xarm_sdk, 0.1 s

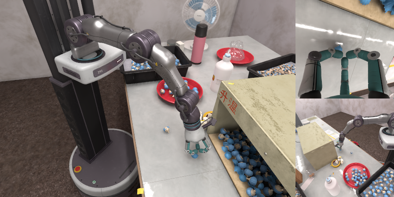R 609 -4 38, 35 0 -94, 45 -88 17, 8, tips 0 -11 110, 9 5 109, -9 5 110. Camera 685 -454 646, -44 63 -64, 83 56 -1
arm.set_servo_cartesian([609.1, -4.0, 38.0, 169.7, -17.6, 30.5])
arm.set_gripper_position(55)
arm.move_thumb(0.0, -11.3, 110.1)
arm.move_index(8.8, 5.1, 109.4)
arm.move_middle(-8.8, 5.1, 109.7)

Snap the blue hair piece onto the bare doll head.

arm.set_servo_cartesian([627.7, -3.6, 17.2, 169.1, -18.1, 31.1])
arm.set_gripper_position(33)
arm.move_thumb(0.0, -9.9, 109.4)
arm.move_index(8.2, 4.5, 109.4)
arm.move_middle(-7.6, 4.2, 109.5)
